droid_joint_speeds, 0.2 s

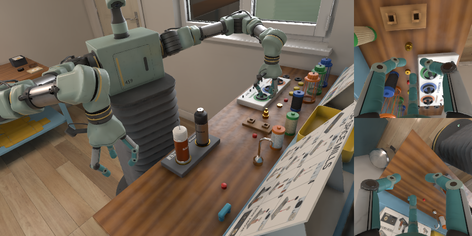R joints 105 44 -89 94 -123 124 71, 515 -258 236, 0 0 -100, -43 90 0, 60, tips 0 -38 146, 33 19 146, -33 19 146. L joints 116 77 -120 102 -117 102 -148, 411 487 120, -1 -1 -100, -75 -66 1, 36, tips 0 26 147, 22 -13 146, -23 -13 146. Torso joints 324. Base. Camera 1023 -326 680, -73 39 -56, 54 84 -11

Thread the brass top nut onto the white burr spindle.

[0.00, 0.00, 0.00, 0.00, 0.00, 0.00, 0.00, 0.57, 0.000, 0.000, 0.000, 0.000, 0.000, 0.000, 0.000, 0.000, 0.000, -0.30, 0.06, 0.00, -0.65, 0.13, -0.32, -0.05, 0.75, 0.000, 0.000, 0.000, 0.000, 0.000, 0.000, 0.000, 0.000, 0.000, 0.000, 0.000, 0.000, 0.00]
